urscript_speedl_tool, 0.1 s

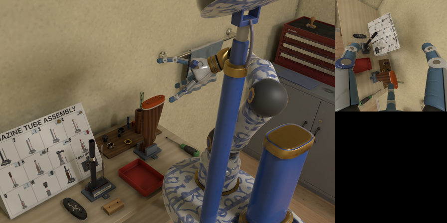R 52 618 1142, -86 50 7, -9 -29 95, 142, tips 0 -82 147, 71 41 147, -71 41 147. Base. Camera 1095, 4 54 84, 100 -7 0

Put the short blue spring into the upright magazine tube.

speedl(in_tool([0.000, 0.000, 0.000, 0.00, 0.00, 0.00]), a=5)
rq_move(0)
set_thumb([0.000, 0.000, 0.000])
set_index([0.000, 0.000, 0.000])
set_middle([0.000, 0.000, 0.000])
set_base([0.087, -0.182, 0.43])
